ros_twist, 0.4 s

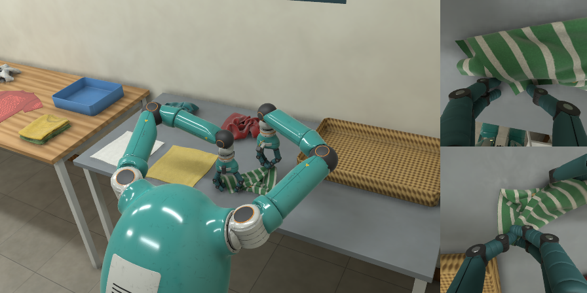R 530 -90 101, 0 1 -100, -1 100 1, 0, tips 0 -3 142, 12 2 143, -12 7 145. L 428 41 18, 0 1 -100, 18 -98 -1, 41, tips 0 30 145, 12 -29 146, -12 -29 146. Base. Camera -714 -715 1153, 68 47 -56, 50 -86 -10

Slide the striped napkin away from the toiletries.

right_twist: {linear: {x: 0.000, y: 0.000, z: 0.000}, angular: {x: 0.00, y: 0.00, z: 0.00}}
right_gripper: {position: 0.000}
right_thumb: {thumb_x: 0.000, thumb_y: 0.000, thumb_z: 0.000}
right_index: {index_x: 0.000, index_y: 0.000, index_z: 0.000}
right_middle: {middle_x: 0.000, middle_y: 0.000, middle_z: 0.000}
left_twist: {linear: {x: 0.000, y: 0.002, z: -0.010}, angular: {x: 0.00, y: 0.00, z: 0.00}}
left_gripper: {position: 0.041}
left_thumb: {thumb_x: 0.000, thumb_y: 0.000, thumb_z: 0.000}
left_index: {index_x: 0.000, index_y: 0.000, index_z: 0.000}
left_middle: {middle_x: 0.000, middle_y: 0.000, middle_z: 0.000}
cmd_vel: {linear: {x: 0.000, y: 0.000}, angular: {z: 0.000}}
